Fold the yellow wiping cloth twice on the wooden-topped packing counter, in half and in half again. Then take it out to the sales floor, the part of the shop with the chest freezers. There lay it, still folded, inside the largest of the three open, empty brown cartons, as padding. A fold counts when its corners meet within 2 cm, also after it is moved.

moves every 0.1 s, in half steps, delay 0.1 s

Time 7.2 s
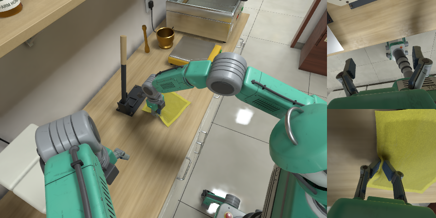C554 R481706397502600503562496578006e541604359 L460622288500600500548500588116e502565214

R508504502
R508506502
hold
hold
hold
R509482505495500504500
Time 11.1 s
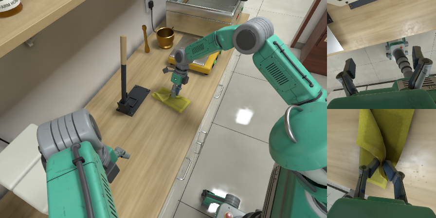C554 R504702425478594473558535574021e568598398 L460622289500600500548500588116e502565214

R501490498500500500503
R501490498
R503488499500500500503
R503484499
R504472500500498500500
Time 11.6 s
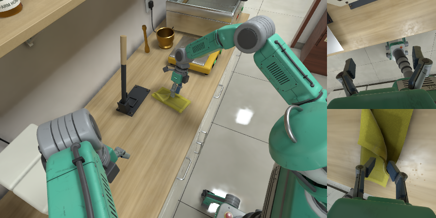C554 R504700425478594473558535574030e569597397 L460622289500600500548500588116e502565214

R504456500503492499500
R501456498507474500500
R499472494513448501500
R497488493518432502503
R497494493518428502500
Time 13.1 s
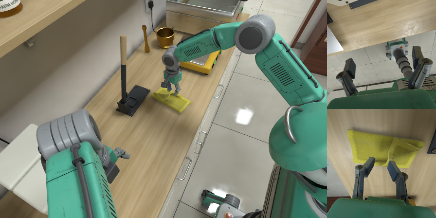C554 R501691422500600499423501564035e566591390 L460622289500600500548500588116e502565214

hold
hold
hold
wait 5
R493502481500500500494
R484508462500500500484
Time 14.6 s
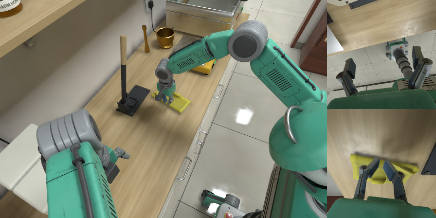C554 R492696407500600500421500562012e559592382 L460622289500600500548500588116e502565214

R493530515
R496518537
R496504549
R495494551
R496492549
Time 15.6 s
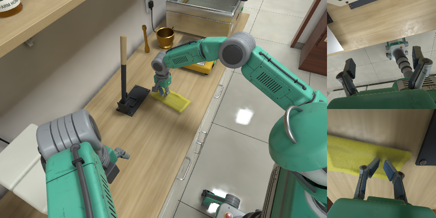C554 R488700427500600500422500562012e556606391 L460622289500600500548500588116e502565214

R506490548
R507480542
R512470531502502501503
R518456504
R525452478500500500516
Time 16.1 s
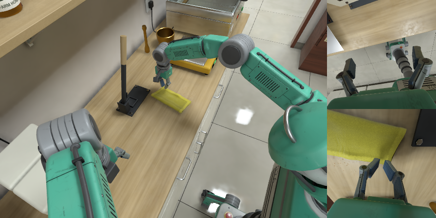C554 R490696438500600500422500563012e558611395 L460622289500600500548500588116e502565214

R533466450
R541484434501500498515
R537494436
R528496451500500500500
R516498474
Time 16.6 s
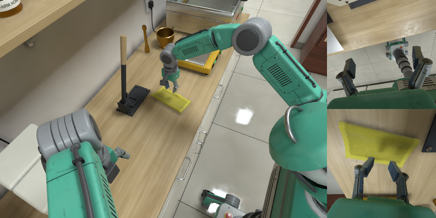C554 R499691425500600501422500563036e564594391 L460622289500600500548500588116e502565214

R505496491
hold
R501496498
R502502497
R500524496
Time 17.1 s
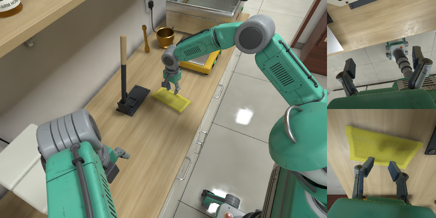C554 R500691423500600500422500563036e566592390 L460622289500600500548500588116e502565214

R497548493
R495556492
R496550491
R498538492
R500528496
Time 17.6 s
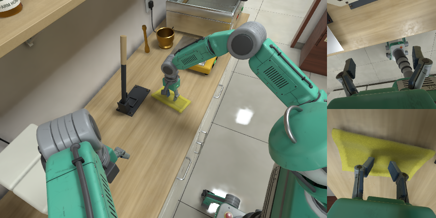C554 R499703422500600500422500563036e562598391 L460622289500600500548500588116e502565214

R501516498
hold
R501508498
R501506498
hold
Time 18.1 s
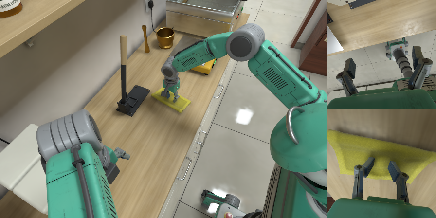C554 R499705422500600500422500563036e561600391 L460622289500600500548500588116e502565214

hold
R501506498500500500490
R503504499
R503504499500500500490
hold
R504504498500500500490
R504504498498500499490
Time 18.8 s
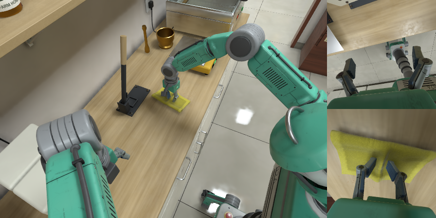C554 R499705422500600500422500563027e561600391 L460622289500600500548500588116e502565215

R504504498498500499490
R504504498500500500491
R504504498500500500494
R503504499500500500495
hold
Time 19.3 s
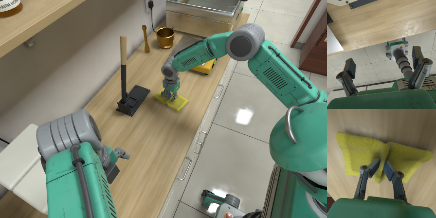C554 R499705422500600500422500563008e561600392 L460622289500600500548500588116e502565214

hold
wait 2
R499480502508500510500
R494458506518500520500
R486432510529500532500
R483416513536500541500
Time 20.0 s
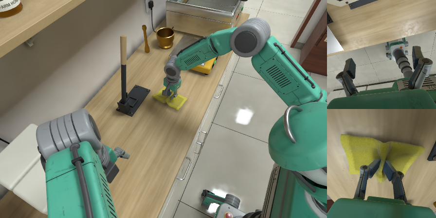C554 R498700423490599508423487562008e563594390 L460622289500600500548500588116e502565214

R480420513538500545500
R478438517538500545500
R474452519539500547500
R475460518539500547500
R486472508538498545500
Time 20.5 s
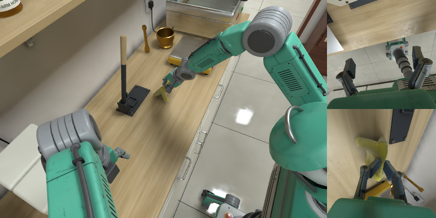C554 R492683428451578540440437549007e564578372 L460622289500600500548500588116e502565214

R500486496536498541500e433538419
R525510478526500530500e453536455
R545530465515500518500e476524490
R553538460504500505500e494510510
R553536460498500499500e498504508
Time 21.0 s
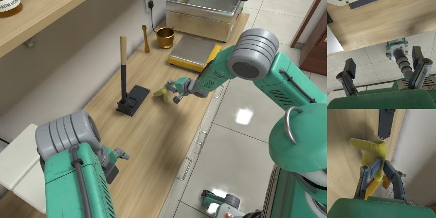C554 R497686423433552554459414532007e552584355 L460622289500600500548500588116e502565214

R551530459496500495500e500502507
R550532458496500495500e506500518
R545532462493500493500e508500521
R543536465490500486500e506500513
R538536469484500481500e505496510
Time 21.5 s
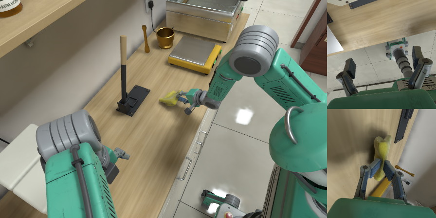C554 R510695413437558551455418536007e553583358 L460622289500600500548500588116e502565214

R533534473480500478500
R527530479482500480500
R521524485487500483500
R512512491
R505502496497500498500
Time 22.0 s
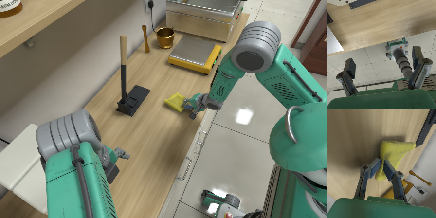C554 R517704407448574543442433546006e555582360 L460622289500600500548500588116e502565214

R501498498498500499500
hold
R501496498
hold
hold
R503496499
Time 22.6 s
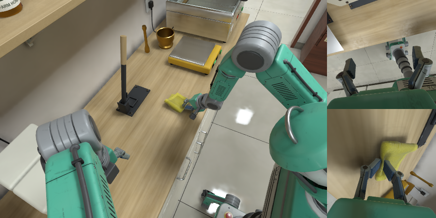C554 R517704407448575542442433547006e555582361 L460622289500600500548500588116e502565214

R503496499500500500507
R504494498
R504492498500500500514
R504492498
R504492498500500500506
R504492498
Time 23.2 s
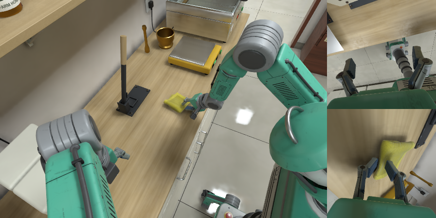C554 R518703407448575542442433547024e556581360 L460622289500600500548500588116e502565214

R504492498500500500504
R504492498
R504492498500500500503
R506486494
R509478494500500500503
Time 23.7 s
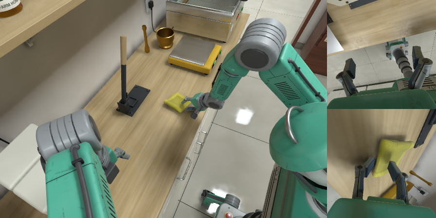C554 R518701406449575542441434547034e557580359 L460622289500600500548500588116e502565214

R510466492497500498500
R510458492492500490510
R504464498480500478500
R494476506472500466511
R490482513468500461500
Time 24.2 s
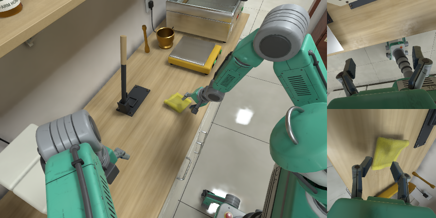C554 R519693405458584534435446553051e566572359 L460622288500600500548500588116e502565215

R488484512468500461506
R492486509473500467500
R496488507480500476500
R499492502488500488500
R501496498496500495500
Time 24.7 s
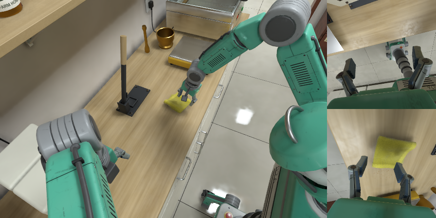C554 R516690408484598513424480561064e573572373 L460622289500600500548500588116e502565214

hold
hold
R496504510496502495511
R489512521492502490531
R482522533487502487500
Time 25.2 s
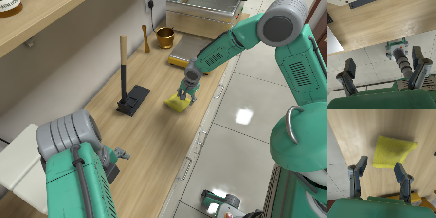C554 R516691409488599510423484562064e573573375 L460622288500600500548500588116e502565214

R480528540486502484537e466560545
R483530534488504485500
R488528523492502490500
R495524509
R499516502500500500500
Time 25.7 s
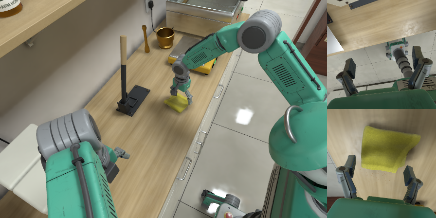C554 R511699417500600500424500565103e566586385 L460622289500600500548500588116e502565214

R501506498
hold
hold
hold
R501506498
R501524498
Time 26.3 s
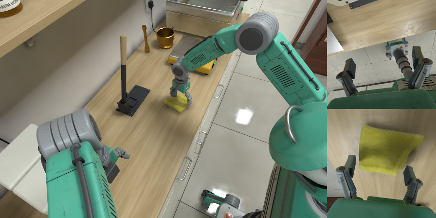C554 R511701418500600500424500565103e565588386 L460622289500600500548500588116e502565214

R501532498
R501526498
R501514498
R504506498
R504506498
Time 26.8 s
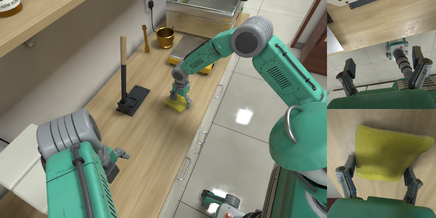C554 R511707418499600500424499565103e563592387 L460622289500600500548500588116e502565214

hold
R504502498
R504502498
hold
hold
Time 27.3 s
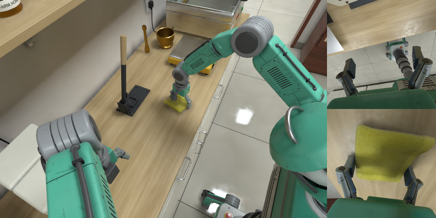C554 R511708418499600501424498565103e563592387 L460622289500600500548500588116e502565214

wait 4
R504502498498502496495
R507502500496508495500
R511502502496512495500
R511502502498514496490
R512504500498514496500
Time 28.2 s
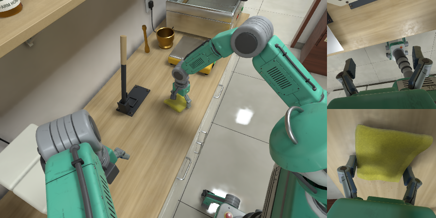C554 R511707418500600500428500569096e562592387 L460622289500600500548500588116e502565214

R513504498498514496500
R513504501498514496497
R512504503498516496500
R511504502498514496500
hold
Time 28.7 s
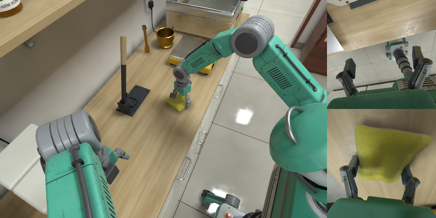C554 R513707419500600500437500578092e562591386 L460622288500600500548500588116e502565214

hold
hold
R503498499498500499500
R506496499498500499503
R506488499
R506476499
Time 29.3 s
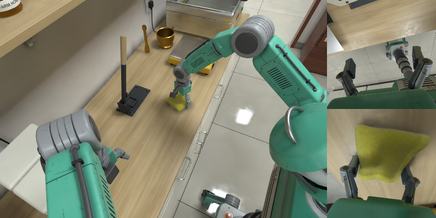C554 R513707419500600500438500578092e562591386 L460622289500600500548500588116e502565214

R502464501498500499500
R497458505498498499490
R487456520498494499490
R480460532500492500460
R481468531500492500460
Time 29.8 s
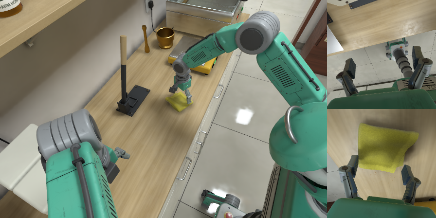C554 R512698421501600499437502577095e565588385 L460622289500600500548500588116e502565214

R486476522499494502460
R493484512499496502470
hold
hold
hold
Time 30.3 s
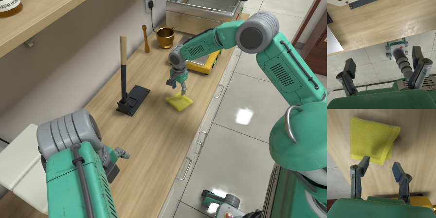C554 R509693426501600498433502574055e566589388 L460622289500600500548500588116e502565214

hold
hold
R507508493503502499480
R516532482504506500500
R516544477
